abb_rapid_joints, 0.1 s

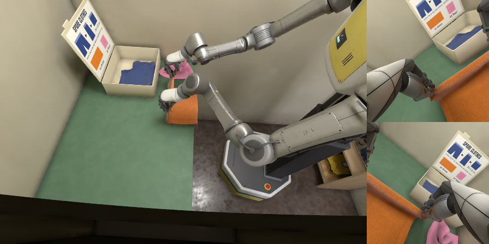R joints 34 14 -37 74 10 -56 33, 739 -90 916, 7 2 -100, 97 22 7, 0, tips 17 43 135, 26 56 136, 6 56 136, -11 52 131. L joints 33 21 -50 84 1 -71 69, 697 123 918, 7 1 -100, -98 -17 -7, 0, tips 17 -41 135, 27 -55 136, 6 -55 136, -11 -51 132. Torso joints 911. Base. Camera 520 609 1654, 10 -49 -87, -97 -25 3
T_ROB_R: MoveAbsJ [34.1,13.6,-37.2,74.2,10.2,-56.4,33.0], vmax, fine, tool0;
T_ROB_R: g_MoveTo 0.0;
T_ROB_R: Set_thumb [17.1,42.5,135.4];
T_ROB_R: Set_index [25.6,55.8,136.2];
T_ROB_R: Set_middle [5.8,55.5,136.2];
T_ROB_R: Set_ring [-11.4,51.5,131.4];
T_ROB_L: MoveAbsJ [33.1,21.3,-50.4,83.8,0.6,-70.6,68.8], vmax, fine, tool0;
T_ROB_L: g_MoveTo 0.0;
T_ROB_L: Set_thumb [16.9,-41.4,135.1];
T_ROB_L: Set_index [26.6,-54.6,135.9];
T_ROB_L: Set_middle [5.7,-55.3,136.4];
T_ROB_L: Set_ring [-11.0,-51.1,131.6];
Set_torso [911.2];
Set_base [0.0,0.0,0.0];

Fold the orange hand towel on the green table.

T_ROB_R: MoveAbsJ [33.4,13.8,-37.4,75.1,11.5,-58.8,32.5], vmax, fine, tool0;
T_ROB_R: Set_thumb [21.7,79.4,117.7];
T_ROB_R: Set_index [20.1,34.8,126.9];
T_ROB_R: Set_middle [5.5,43.6,129.6];
T_ROB_L: MoveAbsJ [32.4,20.9,-50.3,84.4,2.3,-72.1,68.2], vmax, fine, tool0;
T_ROB_L: g_MoveTo 0.2;
T_ROB_L: Set_thumb [21.9,-77.1,118.9];
T_ROB_L: Set_index [19.6,-34.6,127.2];
T_ROB_L: Set_middle [5.6,-43.3,129.8];
T_ROB_L: Set_ring [-11.0,-51.9,131.6];
Set_torso [912.2];
Set_base [0.1,0.0,0.0];
